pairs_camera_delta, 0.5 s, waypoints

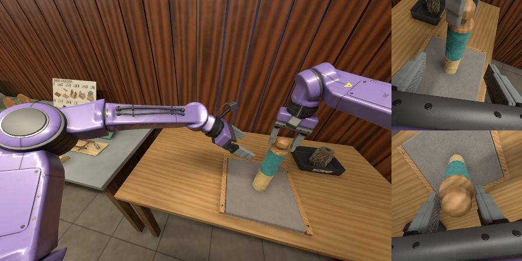R 302 45 458, 0 79 61, -86 -31 41, 56. L 175 51 465, 84 44 31, -2 61 -79, 94. Base. Camera 625, 0 -79 -61

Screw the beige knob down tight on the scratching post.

R: position x=+0 y=+0 z=+0 rotation rx=+0.0 ry=-1.5 rz=-1.1 grip=-26 | L: rotation rx=+0.0 ry=-0.4 rz=-0.2 grip=+1 | base forward=+1 left=+0 turn_left=+0.0
